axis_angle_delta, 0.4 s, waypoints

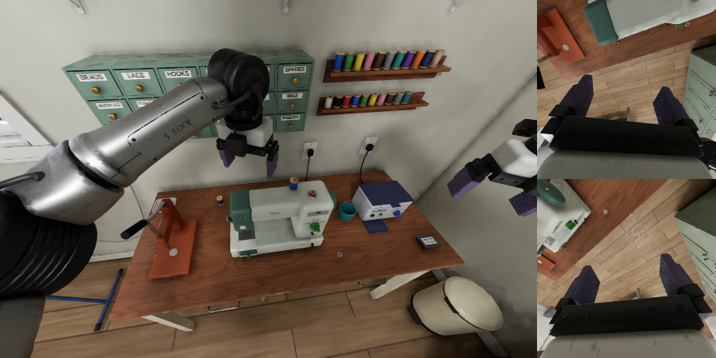R 308 -491 508, 7 0 -100, -63 -78 -5, 94. L 543 -86 510, 2 -3 -100, -62 -78 1, 94. Base. Camera 237 -27 770, 67 -23 -71, -32 -95 0

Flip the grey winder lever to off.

right position: 0.0 0.1 -0.1; rotation: 0.81 -0.59 -0.03 0.1
left position: 0.0 0.1 0.0; rotation: 0.99 0.12 0.10 0.1
base: -1.1 -5.9 2.4
